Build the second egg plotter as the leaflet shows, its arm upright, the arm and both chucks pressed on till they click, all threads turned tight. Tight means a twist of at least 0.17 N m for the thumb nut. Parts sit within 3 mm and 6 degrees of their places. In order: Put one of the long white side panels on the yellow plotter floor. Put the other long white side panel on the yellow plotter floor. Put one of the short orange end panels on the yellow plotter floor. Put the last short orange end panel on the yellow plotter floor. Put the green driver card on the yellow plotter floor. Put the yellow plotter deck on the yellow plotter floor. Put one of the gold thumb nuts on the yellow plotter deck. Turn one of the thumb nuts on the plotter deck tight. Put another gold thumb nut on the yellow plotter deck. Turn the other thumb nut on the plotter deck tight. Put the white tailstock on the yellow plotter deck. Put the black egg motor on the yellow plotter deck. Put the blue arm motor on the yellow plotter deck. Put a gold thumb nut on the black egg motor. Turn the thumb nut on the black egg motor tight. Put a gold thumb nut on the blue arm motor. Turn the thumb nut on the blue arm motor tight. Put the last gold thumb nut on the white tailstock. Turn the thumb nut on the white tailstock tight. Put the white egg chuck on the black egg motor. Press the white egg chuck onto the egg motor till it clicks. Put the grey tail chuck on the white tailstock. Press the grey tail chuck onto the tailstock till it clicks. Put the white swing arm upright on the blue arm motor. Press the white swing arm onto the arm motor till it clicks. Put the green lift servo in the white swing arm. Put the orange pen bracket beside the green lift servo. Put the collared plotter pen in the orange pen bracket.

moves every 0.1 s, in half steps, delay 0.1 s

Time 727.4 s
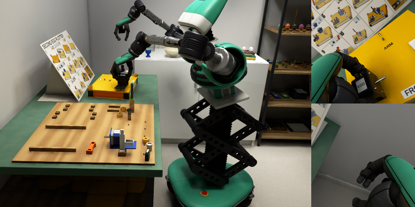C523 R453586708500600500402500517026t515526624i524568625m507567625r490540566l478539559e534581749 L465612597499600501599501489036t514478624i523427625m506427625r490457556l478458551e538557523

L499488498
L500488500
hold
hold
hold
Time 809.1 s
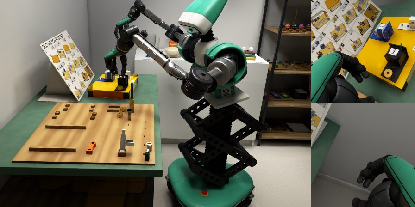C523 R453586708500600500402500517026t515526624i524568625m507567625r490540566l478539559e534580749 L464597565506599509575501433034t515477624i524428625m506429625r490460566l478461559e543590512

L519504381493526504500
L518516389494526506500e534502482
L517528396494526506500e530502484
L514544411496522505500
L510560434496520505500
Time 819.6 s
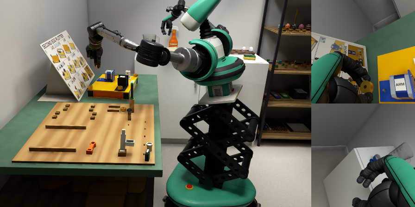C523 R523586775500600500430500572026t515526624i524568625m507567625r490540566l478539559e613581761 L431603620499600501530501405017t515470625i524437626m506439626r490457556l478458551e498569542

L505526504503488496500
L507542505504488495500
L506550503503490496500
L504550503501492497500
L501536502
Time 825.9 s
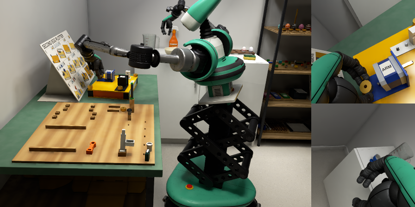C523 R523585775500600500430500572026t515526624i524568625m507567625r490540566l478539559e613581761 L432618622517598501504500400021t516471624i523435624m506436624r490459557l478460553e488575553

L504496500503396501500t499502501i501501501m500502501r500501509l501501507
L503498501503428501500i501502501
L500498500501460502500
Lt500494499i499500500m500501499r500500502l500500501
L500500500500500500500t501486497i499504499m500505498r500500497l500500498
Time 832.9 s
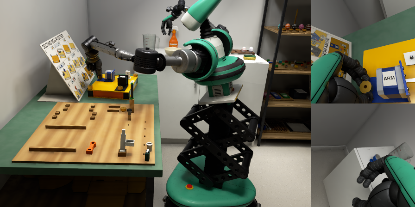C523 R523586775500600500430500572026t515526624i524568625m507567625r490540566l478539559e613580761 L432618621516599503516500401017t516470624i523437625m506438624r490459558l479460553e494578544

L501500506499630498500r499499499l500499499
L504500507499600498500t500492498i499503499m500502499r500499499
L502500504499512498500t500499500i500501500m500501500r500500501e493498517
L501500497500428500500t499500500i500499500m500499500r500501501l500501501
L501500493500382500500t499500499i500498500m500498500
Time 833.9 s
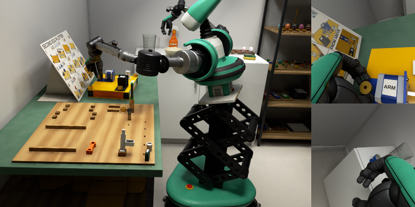C523 R523586775500600500430500572026t515526624i524568625m507567625r490540566l478539559e613581761 L432618622515598510554500416022t515472625i524436625m506436625r490460562l479461556e497579541

L500500500501480502500t502481494i499507498m500506497r500499497l501500498
Lt502485495i499505498m500505498r500500497
Lt502486496i499506498m500505498r500500497l500500498
Lt502487497m500504499r500500497l500500498
Ll500500498
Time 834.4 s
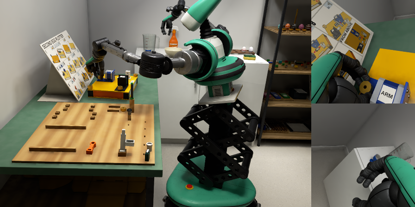C523 R523586775500600500430500572026t515526624i524568625m507567625r490540566l478539559e613581761 L432618621512598512565501424017t514470624i524438625m506438624r490460561l479461556e500580537

L498498501499520498500t503486496r500499497l500499498
L497500504499558498500t503487496i499505499m500503499l500499498
L496500505500590500500t502490497i499504499m500502499r500499498l500499498e452488555
L498500505500602500500t500491498i500503500l500499498
L499500507500604500500t499492498m500501500r500499499
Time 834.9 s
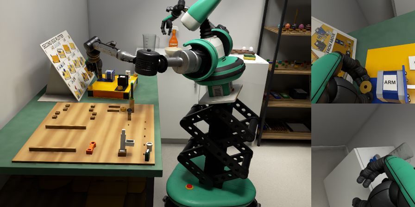C523 R523585775500600500430500572026t515526624i524568625m507567625r490540566l478539559e613580761 L432618621516599505528501404017t516470624i523437625m506439624r490459558l478459552e495579542

L501500506500604500500
L501500506500604500500i499503499m500501500r499498500
L503500505500604500500t498494498i499502499m501500500r499499501l500500501e450494619
L502500504499556498500t499497499i500501499m501500500
L500498500499472498500t500501500i501500500m500501500r501501500l500500499
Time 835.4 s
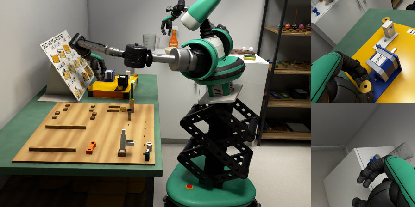C523 R523586775500600500430500572026t515526624i524568625m507567625r490540566l478539559e613580761 L432618622514599491445500416018t516470624i524437625m506438625r490457557l478459552e482578566

L500498496500404500500i500499500m499499500l500500499
L501498493500378500500t500501500i500498501m499498500e563498371
L502498495503376501500t501502500i500497500m500497500
L503498496503380501500t501502500i500497500m500497500
L504498498503396501500t500496499i499503499m501500500r499501509l501502508
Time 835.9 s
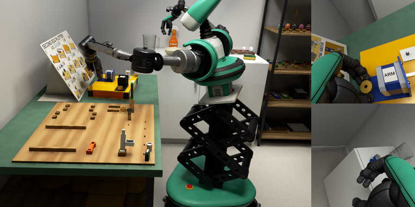C523 R523586775500600500430500572026t515526624i524568625m507567625r490540566l478539559e613581761 L432618622517599504525500403023t516473625i524434626m506436625r491458557l478459551e491578547

L502498499503428501500t500489498i499506499m500504499r499501507l501502507
L500498500503462501500t501482496i499510498m500507498r499500503l501501504
Lt502481495i499508498m499507498r500500497l501499498
L499498503500500500500r500500497
L499498503500512500500t502483495r500500497l501499498
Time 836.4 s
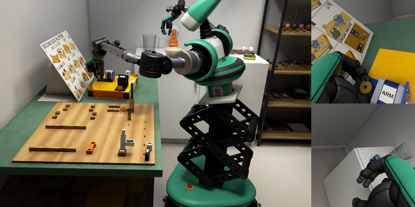C523 R523586775500600500430500572026t515526624i524568625m507567625r490540566l478539559e613581761 L432618621513598512564501423017t515471625i524439625m506438624r490459562l479460556e500579537

L499500503500534500500t502485496i499505499m500504499r500500497l500500498
L497500504498568501500t502487496i499504499m500503499l500500498
L497500504497598499500t501489497i499504499m501502499r500499497l500500498
L498500505499616498500t500491498i499503499l500499498
L499500507502624499500t499492498m500501499
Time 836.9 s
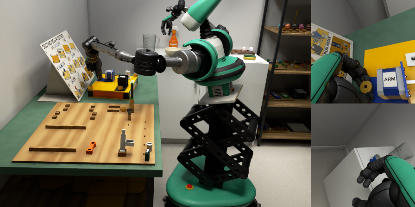C523 R523586775500600500430500572026t515526624i524568625m507567625r490540566l478539559e613581761 L432618621517599503519500402018t516470624i523437625m506438624r490459558l479460553e494579544

L502500508502630499500r500499499l500499499e433500635
L504500507502614499500t499494499i500503499m500501500e450490628
L504498503499532498500t500499500i500502500e487488539
L502498499500442500500t500501500i500499500m501499500r500501500
L501498493500388500500t501501500i500498500m500498500l500501501
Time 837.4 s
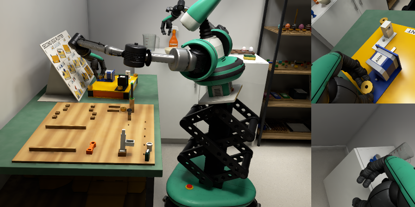C523 R523586776500600499430501572026t515526624i524568625m507567625r490540566l478539559e613581761 L432618622515599492454500411019t515471625i524437625m506438624r490458557l478459551e481578568

L501498493502376499500t501501500i500497500m500497500e567498379
L502498495502378499500t501502500m500498500
L502498499503384501500t500496500i501500500m500500501r500501507l501501506
L503498501503412501500t500494499i500502500r500501509l501501507
L502498499503446501500t500488497i499505499m500503499r500500506l501501505
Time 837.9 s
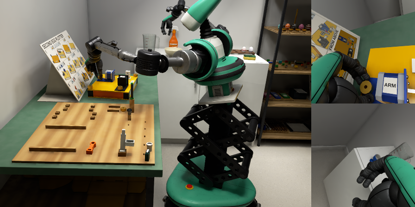C523 R523586775500600500430500572026t515526624i524568625m507567625r490540566l478539559e613581761 L432618622515598509551500414023t515473625i524434625m507436625r490460560l479460555e496579541

L500500500501476502500t501483495i499507498m499506498r500499499l500500499
Lt502485496m499505498r500500497
L498498501500508500500t502487496r500500497l501500497
L496498502500520500500t502486496r500500497l501499498
L497498504500550500500l501499498
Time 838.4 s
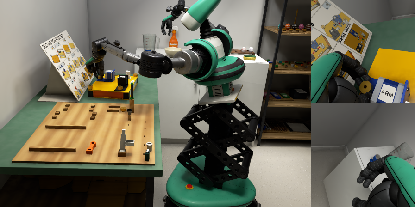C523 R523586775500600500430500572026t515526624i524568625m507567625r490540566l478539559e613581761 L432618621513598512562501421017t515470624i524438625m506437625r490460561l479461555e500579537

L497500504499582498500r500500497l500500498
L498500505499608498500t500487496r500499497l500500498
L499500507500622500500l500500498
L500498509502628499500
L502500508502630499500r499499499l500499499e437494642
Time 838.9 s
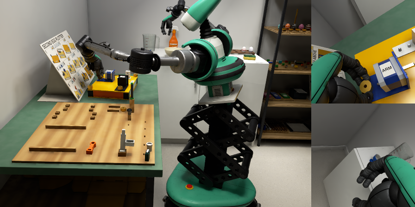C523 R523586775500600500430500572026t515526624i524568625m507567625r490540566l478539559e613581761 L432618621516599498488500401017t516469624i524437625m506437625r491459557l479460552e489580551

L503498505502578499500t499494498i499502499m500502499e465488591
L501496502500486500500t500501500i500501500m500501500r500500501l500500501
L499496498500410500500i500499500m500498500r501501501
L502498495502378499500t500501500i500498500m500497500e561498375
L502498495502374499500i500498500
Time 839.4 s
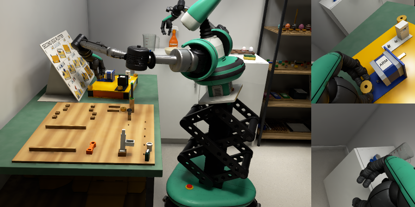C523 R523586775500600500430500572026t515526624i524568625m507567625r490540566l478539559e613580761 L432618622516599497482500402020t515471624i524436625m506437624r491459558l478460553e485579559

L503498496502380499500
L502498499503396501500t500499500i500503501m501502501r499501508l500501507
L503498501503428501500t500494499i499501500m501501500l500501506
L501498502503460501500t501487497i499504499m500504499r499500504l500500503
Lt502481495i499506498m500505498r500500497l501499498
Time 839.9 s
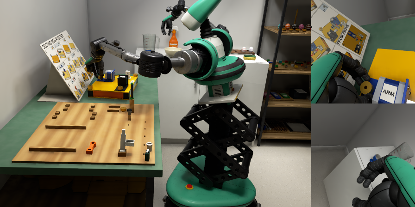C523 R523586775500600500430500572026t515526624i524568625m507567625r490540566l478539559e613580761 L432618622513598512562501422020t514472624i524436625m506437625r490460565l478461558e499579538

L498498501500496500500i499505498r500500497
L499498503i499506498m500505498r500500497l501499498
Lt503483495r500500497l500500498
L499498503500504500500t503484495l500500498
L497500504500532500500i500505499m500504499r500499497l500500498
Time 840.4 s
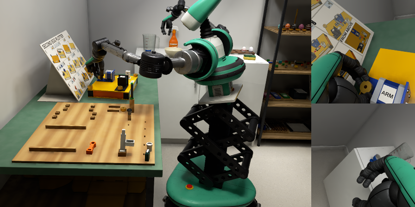C523 R523586775500600500430500572026t515526624i524568625m507567625r490540566l478539559e613580761 L432618621513598512565501424016t514470624i523437624m506439624r490460560l479460555e500580537

L498500505497570499500t503485496m500503499l500499498
L498500508497596499500r500499498l500499498e447490562
L498500510500604500500t501487496r500499498l500499498
L500500509502604499500t501488497i499504499
L502500508502604499500t500489497m500501500r500499499
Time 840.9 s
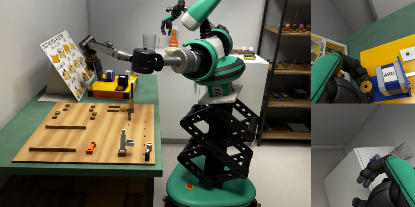C523 R523586775500600500430500572026t515526624i524568625m507567625r490540566l478539559e613581761 L432618622516599501506500400016t515470624i524437625m506439624r490459557l478458552e491579547

L504500507502606499500i499503499r499499499e444494616
L504500507499600498500t500491498
L503498505499534498500t500496499i500501500m500501500r500499500
L501500502499448498500t500501500i501500500m500500499r501501500
L502498495502392499500i500498500m500498500e553504377
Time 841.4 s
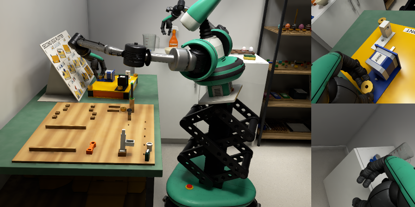C523 R523586776500600500430500572026t515526624i524568625m507567625r490540566l478539559e613581761 L432619622514599491451500413018t515471625i524437625m506439624r490458556l478458551e481578569

L503498494503376501500t500501500i500498500m500497500
L503498496503376501500i500497500
L502498499503382501500t501498499i500499500m500498501r500500502l500501502e569500409
L502498499503406501500t501497499r499501510l501503509
L503496501503440501500t502490498i499503500m500502500r499501508l501502507
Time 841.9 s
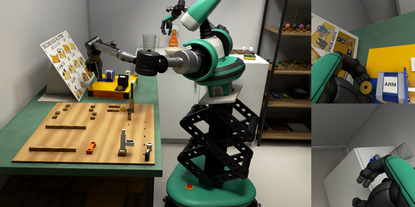C523 R523586775500600500430500572026t515526624i524568625m507567625r490540566l478539559e613581761 L432618622515599508549500413023t514473625i524434625m506436625r491459557l478459552e496579542

L503498501502470499500t503483496i499506499m500505498r499500503l501501503
Lt502480494i499508498m499507497r500500497l501500497
L498500501500504500500t503482495r500500497l501500497
L497500504500516500500r500500497l501500498
L497500504498544501500m500506498r500499497l500500498
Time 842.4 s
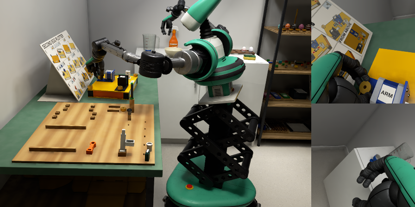C523 R523586775500600500430500572026t515526624i524568625m507567625r490540566l478539559e613581761 L432618621513598512563501422017t514470624i523438624m506437624r490460561l479461555e500579537

L496500505498578501500l500500498
L497500506499606498500t501483495r500499497l500500498
L498500508499620498500l500499498
L500500509502626499500t499483495m500504499r500499498
L502500508502630499500t498484495
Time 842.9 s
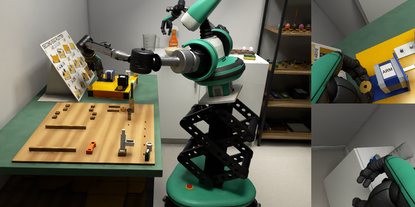C523 R523586775500600500430500572026t515526624i524568625m507567625r490540566l478539559e613581761 L432618622517599498492500400017t517469624i523438624m506438624r490459557l479460552e489579550

L502500508502594499500t499490497i499503499m500503499e458492608
L500500504499504498500t500499500i500501500m500501500r500500501e497488511
L500498500500422500500t500501500i500499500m500499500l500501501e536494413
L500498496502382499500t500501500i500498500m500498500
L502498495502376499500i500498500m500497500
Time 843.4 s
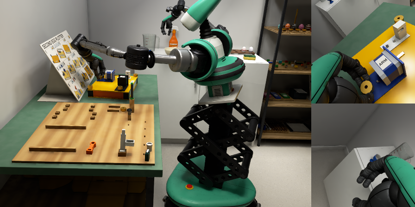C523 R523586775500600500430500572026t515526624i524568625m507567625r490540566l478539559e613581761 L432619622516599496478500402020t516472625i524436625m506438624r490458558l478460552e484579560

L501498497502378499500t501500500m500499500e571500399
L502498499503390501500t499498500i500501501m500501501r500501508l501500507
L503496501503422501500t499495499i500499501m500499501
L503498501503454501500t500489497i500502499m500502499r500501505l500500504
Lt502483495i499504498m500504498r500499498l500499498
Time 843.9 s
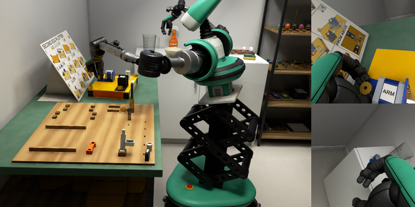C523 R523586775500600500430500572026t515526624i524568625m507567625r490540566l478539559e613581761 L432618622514598511561501421022t514472625i524435625m506436625r490460565l479461559e498579538

L498500501500498500500t502481494i499506498m500506497r500500497
L499498503500512500500r500500497
L497498504500528500500m500504499r500500497l501499498
L497498504498560501500l501499498
L497500506498592501500i499505499r500500497l500499498
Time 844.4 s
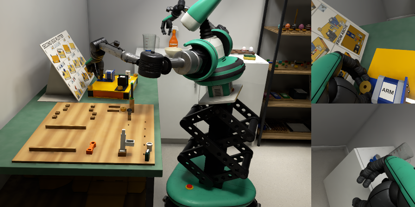C523 R523586775500600500430500572026t515526624i524568625m507567625r490540566l478539559e613581761 L432619621514598510555501416017t514469624i523437624m506438624r490459561l479460555e499580538

L498500508500614500500r499499497l500500498
L500500509501624497500l500500498
L500500509501628497500
L502500508502624499500t501486496r500499499l500500499e442492639
L503498505500552500500t500494499i500502500m500501500e476486562
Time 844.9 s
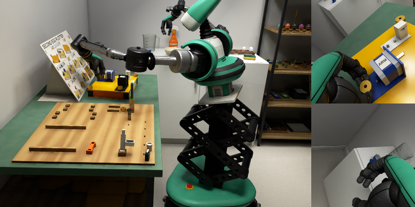C523 R523586775500600500430500572026t515526624i524568625m507567625r490540566l478539559e613581761 L432619622516599494461500408017t516469624i523436625m506438624r490458557l479459552e484580559

L501496502500458500500t499500500i500499500m500499500r500500501l500500501
L501498497500394500500t499500500m500498500r500501501
L502498495502376499500t500500499i500498500m500497500
L503498496502376499500e573500386
L504498498503380501500t502499500m500498501r500500502l501501502
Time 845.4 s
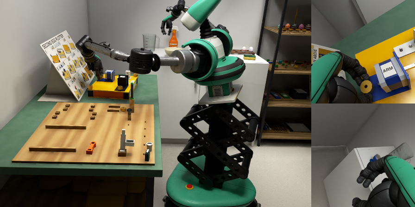C523 R523586775500600500430500572026t515526624i524568625m507567625r490540566l478539559e613580761 L432619622517599501511500401021t514472624i523435625m506436624r490459558l478459553e489580551

L503498501503406501500i500499500m500498501r500501508l501502507
L503496501503440501500t501493499i500502500m500501500r500501507l501501505
L500498500503470501500t502485496i500505498m500505498r500500502l500500501
Lt503481494i499507498m500507497r500500497l501500497
Lt503482495m500505498r500500497l501500497
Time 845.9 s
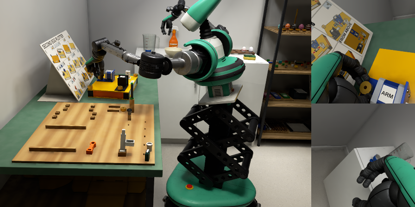C523 R523585775500600500430500572026t515526624i524568625m507567625r490540566l478539559e613581761 L432618621512598513565501424019t514471624i523437624m506437624r490460564l479460558e500580537

Li499505499m500505499r500500497l501499498
Lr500500497l500500498
L499498503499508498500l500500498
L498500505497542499500r500499497l500500498
L497500506497580499500l500499498
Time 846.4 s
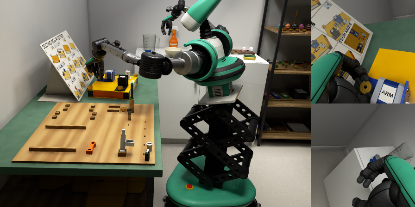C523 R523586775500600500430500572026t515526624i524568625m507567625r490540566l478539559e613581761 L432618621513598512562501422017t514470624i523438624m506438624r490460559l479460554e500580537

L498500508500600500500r500499498l500499498e446494565
L500500509502604499500
L502500508500604500500t500483495m500503499r499499498l500499499
L502500508500606500500e440496609
L502500508499606498500e450494619
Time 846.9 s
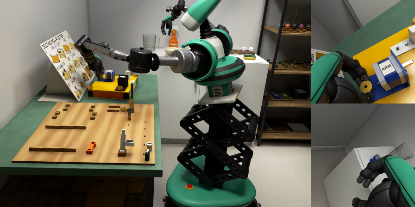C523 R523586775500600500430500572026t515526624i524568625m507567625r490540566l478539559e613581761 L432619622516599498484500401017t515470624i523437624m506439624r490458557l478459551e488580553

L504498507501586497500t500489497i500504499m500502499r500499500e464494603
L502498504501508497500t500497500i500501500m500501500r501500500
L500498500500428500500t500501500i500499500m500499500
L502498495500384500500t500501500m500498500r500501500
L502498495502376499500i500498500m500498500e571502374
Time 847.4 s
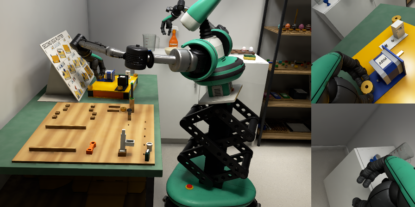C523 R523586775500600500430500572026t515526624i524568625m507567625r490540566l478539559e613581761 L432619622516599495474500403020t514472625i523436625m506438624r491458556l478458551e483579562

L503498496503378501500
L502498499503386501500t500496500i501500501m500500502r500501510l501503508
L503496501503414501500t500495499i500499500m500499501
L503498501503448501500t501488497i500502499m500502499r500500506l500501505
L500500500500478500500t502482495i499505498m499505497r500499498l500499499
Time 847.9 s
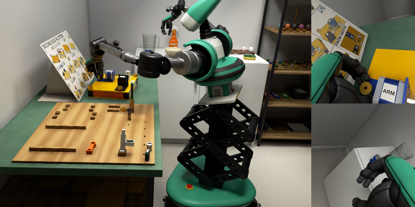C523 R523585775500600500430500572026t515526624i524568625m507567625r490540566l478539559e613581761 L432618622513598511560501420022t514472625i524435625m506437625r490460565l479461558e498580538

L498500501500496500500t503481494i499506498m499506497r500500497l501500497e502492499
L497500504500510500500r500500497l501499498
L497498504500522500500r500500497l501499498
L497500504497552499500t502483495l500500498
L497500506497586499500r500500497l500500498
